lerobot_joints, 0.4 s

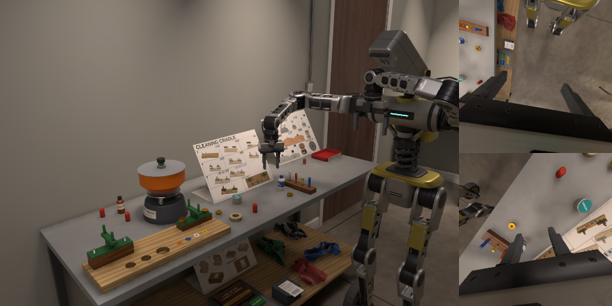R joints 98 73 -109 92 92 -79 142, 430 -429 175, 0 0 -100, 84 -54 0, 51. L joints 116 9 -80 106 -61 95 -78, 278 -38 392, 0 0 -100, 0 100 0, 110. Torso joints 478. Base. Camera 1624 668 773, -62 -72 -31, -75 66 -3
{"right_j1.pos": 98.4, "right_j2.pos": 72.9, "right_j3.pos": -109.4, "right_j4.pos": 92.3, "right_j5.pos": 92.2, "right_j6.pos": -78.6, "right_j7.pos": 141.6, "right_grip.pos": 46, "left_j1.pos": 116.0, "left_j2.pos": 8.5, "left_j3.pos": -80.0, "left_j4.pos": 106.3, "left_j5.pos": -61.4, "left_j6.pos": 95.0, "left_j7.pos": -78.5, "left_grip.pos": 100, "t1.pos": 478.5, "forward.pos": 0.0, "left.pos": 0.0, "turn_left.pos": 0.0}

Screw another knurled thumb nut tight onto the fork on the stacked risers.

{"right_j1.pos": 93.7, "right_j2.pos": 78.1, "right_j3.pos": -111.5, "right_j4.pos": 102.8, "right_j5.pos": 86.8, "right_j6.pos": -72.5, "right_j7.pos": 136.0, "right_grip.pos": 46, "left_j1.pos": 116.0, "left_j2.pos": 8.5, "left_j3.pos": -79.9, "left_j4.pos": 106.4, "left_j5.pos": -61.3, "left_j6.pos": 95.0, "left_j7.pos": -78.4, "left_grip.pos": 100, "t1.pos": 478.5, "forward.pos": -1.4, "left.pos": 0.0, "turn_left.pos": 0.0}
